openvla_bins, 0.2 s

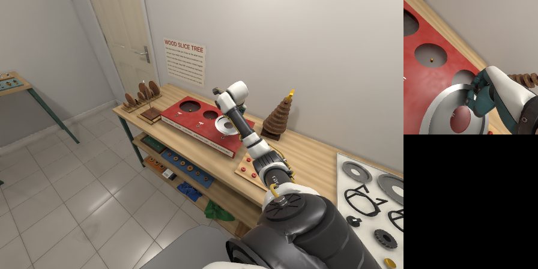R 165 -85 764, -8 76 64, 45 -55 70, 0, tips 18 38 104, 19 51 108, 6 45 62, -10 42 56, -22 42 51. Base. Head -36 41. Camera 611, 3 -71 -70

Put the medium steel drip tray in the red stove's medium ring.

138 117 140 128 128 128 0 128 128 128 128 128 128 128 128 128 128 128 128 128 128 128 128 128 128 128 128
